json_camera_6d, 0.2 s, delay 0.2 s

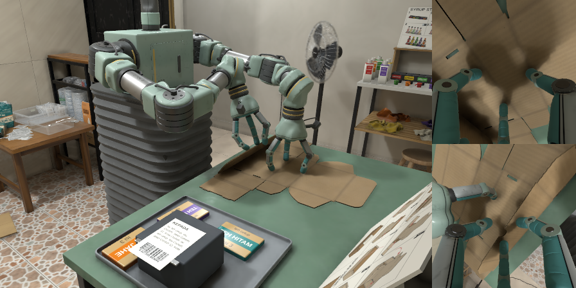R 124 -5 1043, 33 94 10, -72 18 67, 49, tips 0 -32 147, 29 16 147, -28 16 146. L 216 61 1014, -2 92 39, 79 25 -56, 87, tips 0 51 147, 44 -26 146, -44 -27 147. Base. Camera 454, 1 -93 -38
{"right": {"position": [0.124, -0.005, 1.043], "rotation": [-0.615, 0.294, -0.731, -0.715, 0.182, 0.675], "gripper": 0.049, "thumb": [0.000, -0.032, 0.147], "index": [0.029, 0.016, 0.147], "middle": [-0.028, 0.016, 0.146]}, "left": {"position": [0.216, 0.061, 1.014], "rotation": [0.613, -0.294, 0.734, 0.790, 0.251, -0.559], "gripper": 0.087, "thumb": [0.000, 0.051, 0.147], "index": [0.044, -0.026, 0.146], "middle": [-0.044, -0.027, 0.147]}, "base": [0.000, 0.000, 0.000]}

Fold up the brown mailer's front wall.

{"right": {"position": [0.092, -0.047, 1.052], "rotation": [-0.635, 0.296, -0.713, -0.701, 0.167, 0.694], "gripper": 0.046, "thumb": [0.000, -0.031, 0.147], "index": [0.027, 0.015, 0.146], "middle": [-0.027, 0.015, 0.146]}, "left": {"position": [0.212, 0.033, 1.009], "rotation": [0.595, -0.301, 0.745, 0.804, 0.241, -0.544], "gripper": 0.069, "thumb": [0.000, 0.053, 0.147], "index": [0.031, -0.018, 0.146], "middle": [-0.032, -0.019, 0.147]}, "base": [0.000, 0.000, 0.000]}
